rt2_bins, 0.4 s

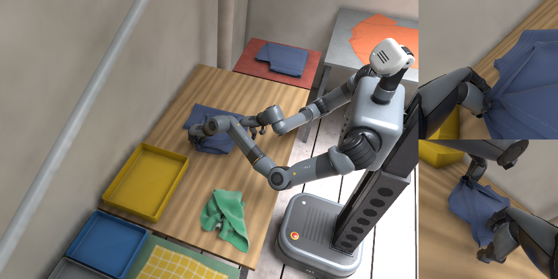R 528 19 44, 4 0 -100, 98 -17 4, 54, tips 17 11 124, 27 82 124, 6 82 124, -16 82 121. L 732 132 34, 7 0 -100, -99 12 -7, 0, tips 17 -38 123, 24 -55 124, 6 -54 125, -13 -48 121. Base. Camera 263 1069 1234, 26 -60 -75, -92 -40 0

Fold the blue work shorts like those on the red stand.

0 130 128 127 126 127 123 111 128 128 128 128 128 128 128 128 128 128 128 128 128 128 128 128 128 128 255 128 128 128 128 128 128 128 128 128 128 128 128 128 128 128
